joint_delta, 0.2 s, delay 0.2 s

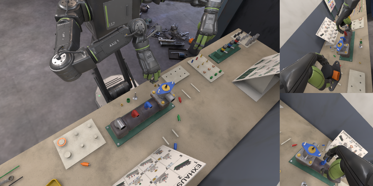R joints 87 29 -74 117 57 -100 80, 462 -58 266, -1 0 -100, 100 0 -1, 27, tips 15 26 124, 24 69 125, 6 68 125, -10 40 66, -21 39 59. L joints 78 59 -49 109 91 -84 4, 462 226 333, 0 1 -100, -71 70 0, 45, tips 16 -15 124, 24 -75 125, 7 -75 125, -10 -43 56, -22 -42 51. Torso joints 443. Base. Camera 769 -378 821, -40 35 -85, 58 81 6

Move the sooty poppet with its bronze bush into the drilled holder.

R516383466328469551467496t500501500i500498500m500498500r500500501l500500500 L504499501500501497503486t502473494i498513497m500513496r500500500l500500500 T499
